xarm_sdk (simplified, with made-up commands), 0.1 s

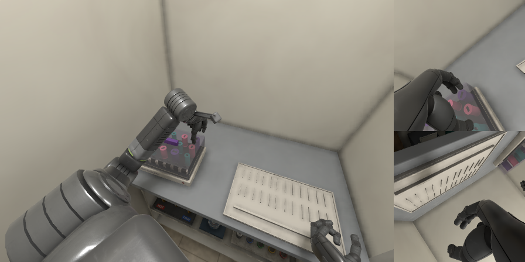R 433 -112 162, 99 -13 0, 12 90 -42, 37, tips 15 20 124, 23 73 126, 7 73 125, -10 40 66, -21 39 60. L 405 393 219, -1 2 -100, -94 -35 0, 60, tips 15 -9 124, 24 -85 125, 7 -84 125, -10 -41 66, -22 -39 59. Base. Head 44 41. Camera 51 60 658, 55 52 -65, 69 -72 0
right.set_servo_cartesian([432.6, -111.7, 161.8, -90.1, 65.4, -97.5])
right.set_gripper_position(330)
right.move_thumb(15.2, 20.4, 124.5)
right.move_index(23.3, 72.8, 125.8)
right.move_middle(6.6, 72.5, 124.8)
right.move_ring(-10.3, 40.3, 65.7)
right.move_little(-21.2, 39.4, 59.6)
left.set_servo_cartesian([405.2, 392.9, 218.9, 179.8, 1.3, -69.6])
left.set_gripper_position(532)
left.move_thumb(15.0, -9.3, 124.4)
left.move_index(24.1, -84.5, 125.3)
left.move_middle(6.6, -84.2, 125.1)
left.move_ring(-9.8, -40.5, 65.9)
left.move_little(-21.6, -39.0, 59.5)
base.move(0.0, 0.0, 0.0)
head.move(43.8, 40.7)

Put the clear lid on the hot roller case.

finish()
